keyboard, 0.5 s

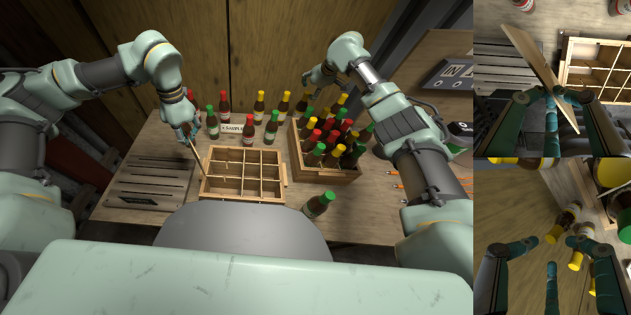R 332 395 644, 8 83 55, -92 28 -29, 50, tips 0 -33 146, 28 16 146, -29 17 147. L -159 389 343, 1 100 -4, 87 1 49, 0, tips 0 9 146, 5 -4 145, -5 -4 145. Base. Camera 629, 0 82 57, 100 0 0

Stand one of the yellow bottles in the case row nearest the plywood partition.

R> a1 f7 w3 L> d68 s19 k1 e20 l1 z38
